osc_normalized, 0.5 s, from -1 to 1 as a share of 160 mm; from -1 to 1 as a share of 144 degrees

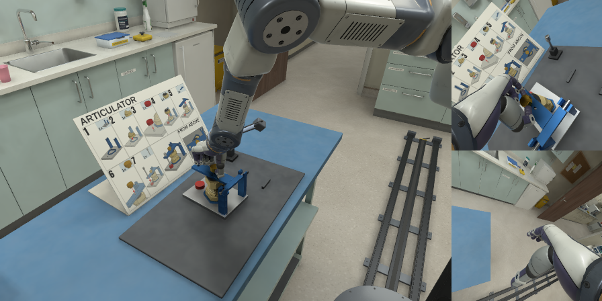R 583 1 538, 0 0 -100, 100 0 0, 96, tips 15 -12 123, 21 106 124, 4 106 125, -13 107 122, -28 104 102. L 350 555 105, 0 0 -100, -99 -13 0, 11, tips 17 -28 106, 18 -64 108, 6 -45 63, -11 -43 56, -22 -41 51. Base. Camera -317 792 630, 78 -32 -54, -38 -92 0

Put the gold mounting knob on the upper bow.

[0.000, 0.000, 0.000, 0.000, 0.000, 0.000, -1.00, 0.000, 0.000, 0.000, 0.000, 0.000, 0.000, 0.000, 0.000, 0.000, 0.000, 0.000, 0.000, 0.000, 0.000, 0.000, 0.002, 0.004, 0.000, 0.000, 0.001, -0.073, 1.00, 0.000, 0.000, 0.000, 0.000, 0.000, 0.000, 0.000, 0.000, 0.000, 0.000, 0.000, 0.000, 0.000, 0.000, 0.000, 0.000, 0.000, 0.000]
